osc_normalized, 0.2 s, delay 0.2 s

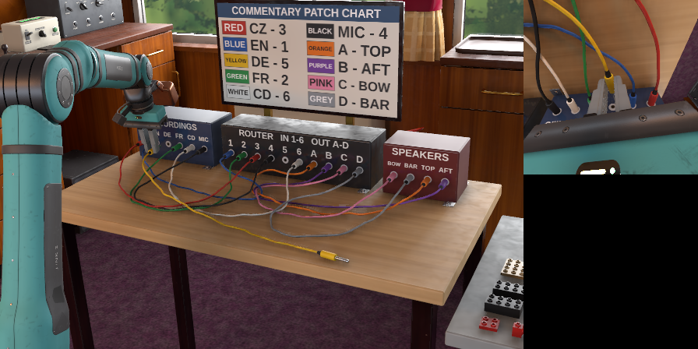R 692 483 63, 20 9 -98, -42 91 0, 12. Camera -293 -977 648, 64 68 -36, 71 -70 -5

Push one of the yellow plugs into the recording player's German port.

[0.003, 0.000, -0.001, -0.001, 0.000, -0.006, 0.99]
